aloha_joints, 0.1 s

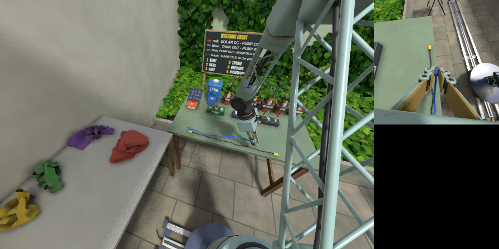R joints -13 40 124 -56 37 -12, 641 -36 114, 0 -51 -86, -97 20 -13, 14. Torso joints 152. Base. Camera 55 235 782, 65 22 -73, 31 -95 0
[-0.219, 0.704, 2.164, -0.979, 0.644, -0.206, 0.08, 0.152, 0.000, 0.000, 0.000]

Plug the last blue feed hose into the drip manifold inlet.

[-0.232, 0.648, 2.185, -0.809, 0.539, -0.306, 0.00, 0.152, 0.000, 0.000, 0.000]
